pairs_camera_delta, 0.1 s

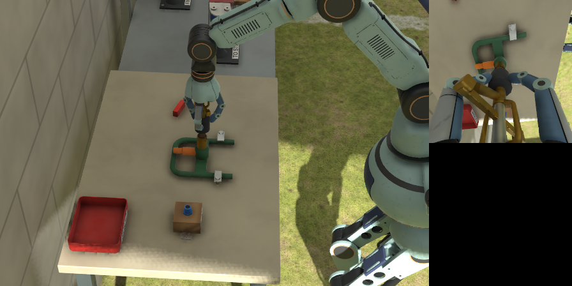R -32 -63 1928, -1 74 68, 74 46 -49, 35, tips 0 -26 145, 21 12 145, -23 12 145. Base. Camera 2265, 1 -73 -68

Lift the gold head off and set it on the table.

position x=+20 y=-15 z=-14 rotation rx=+0.0 ry=+0.1 rz=+0.0 grip=-15 thumb thumb_x=+0 thumb_y=+21 thumb_z=-10 index index_x=-27 index_y=-15 index_z=-16 middle middle_x=+26 middle_y=-17 middle_z=-16 | base forward=+0 left=+0 turn_left=+0.0
